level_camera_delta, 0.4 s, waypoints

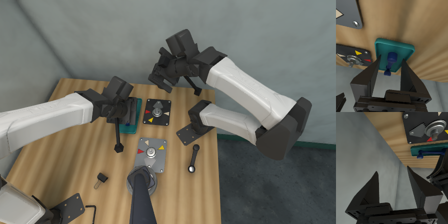R -15 500 432, -62 66 43, -34 27 -90, 75. L -168 603 294, 6 89 45, -100 2 10, 54. Camera 628, 0 87 49, 100 0 0

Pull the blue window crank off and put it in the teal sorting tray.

L499446487500500500521
